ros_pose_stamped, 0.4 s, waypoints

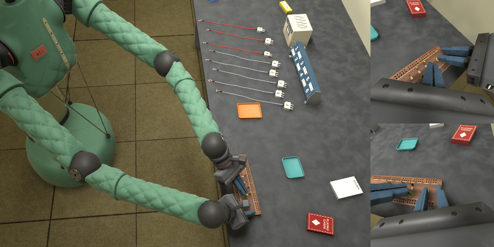R 1170 -171 831, 45 62 -64, 81 -59 0, 20. L 1124 -126 852, 72 -19 -67, -26 -97 0, 2. Camera 1191 -701 2075, -27 49 -83, 88 48 1
right_pose: {position: {x: 1.1701, y: -0.1712, z: 0.8312}, orientation: {x: -0.806, y: -0.412, z: -0.379, w: 0.192}}
right_gripper: {position: 0.0197}
left_pose: {position: {x: 1.1243, y: -0.1263, z: 0.8523}, orientation: {x: 0.905, y: -0.119, z: 0.404, w: 0.054}}
left_gripper: {position: 0.0019}

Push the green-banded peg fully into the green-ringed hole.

right_pose: {position: {x: 1.1701, y: -0.1715, z: 0.8241}, orientation: {x: -0.808, y: -0.412, z: -0.374, w: 0.191}}
left_pose: {position: {x: 1.1244, y: -0.1264, z: 0.8446}, orientation: {x: 0.905, y: -0.119, z: 0.404, w: 0.054}}
left_gripper: {position: 0.0000}
